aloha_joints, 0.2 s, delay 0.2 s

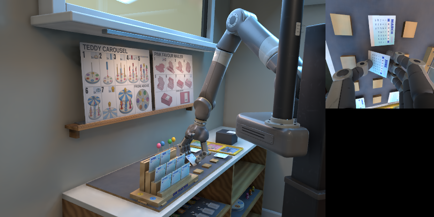R joints -4 47 12 116 -27 9 -6, 548 148 41, 15 12 -98, 77 61 19, 32, tips 0 -32 175, 30 24 177, 0 23 177, -30 22 178. Torso joints 802. Base. Camera -671 697 478, 94 -30 -14, -30 -95 3
[-0.073, 0.821, 0.201, 2.033, -0.467, 0.161, -0.098, 0.21, 0.000, -0.032, 0.175, 0.030, 0.024, 0.177, 0.000, 0.023, 0.177, -0.030, 0.022, 0.178, 0.802, 0.000, 0.000, 0.000]

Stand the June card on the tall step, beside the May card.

[-0.063, 0.805, 0.201, 2.059, -0.466, 0.143, -0.098, 0.09, 0.000, -0.018, 0.176, 0.030, 0.018, 0.178, 0.000, 0.017, 0.178, -0.030, 0.015, 0.178, 0.802, 0.000, 0.000, 0.000]
